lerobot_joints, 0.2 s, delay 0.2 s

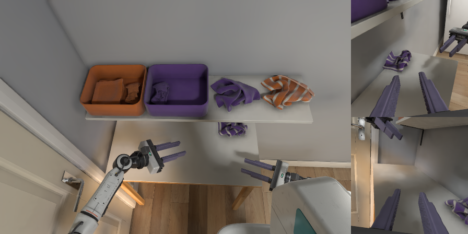R joints 51 52 -94 108 -140 -14 12, 432 -1 873, 37 91 -17, 93 -37 0, 39. L joints 70 93 -84 110 -32 41 -77, 457 289 990, 46 -75 -47, -85 -52 0, 40. Torso joints 357. Base. Camera 61 202 1923, 51 11 -86, 6 -99 -8
{"right_j1.pos": 50.9, "right_j2.pos": 52.3, "right_j3.pos": -94.3, "right_j4.pos": 108.3, "right_j5.pos": -139.5, "right_j6.pos": -14.4, "right_j7.pos": 12.3, "right_grip.pos": 30, "left_j1.pos": 70.4, "left_j2.pos": 92.9, "left_j3.pos": -84.0, "left_j4.pos": 109.9, "left_j5.pos": -31.9, "left_j6.pos": 41.1, "left_j7.pos": -76.9, "left_grip.pos": 32, "t1.pos": 356.8, "forward.pos": 0.0, "left.pos": 0.0, "turn_left.pos": 0.0}

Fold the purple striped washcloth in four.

{"right_j1.pos": 51.4, "right_j2.pos": 52.7, "right_j3.pos": -94.0, "right_j4.pos": 109.1, "right_j5.pos": -139.5, "right_j6.pos": -13.7, "right_j7.pos": 12.7, "right_grip.pos": 30, "left_j1.pos": 70.9, "left_j2.pos": 93.1, "left_j3.pos": -83.3, "left_j4.pos": 110.2, "left_j5.pos": -32.6, "left_j6.pos": 41.6, "left_j7.pos": -75.5, "left_grip.pos": 32, "t1.pos": 315.6, "forward.pos": 0.1, "left.pos": 0.0, "turn_left.pos": 0.0}
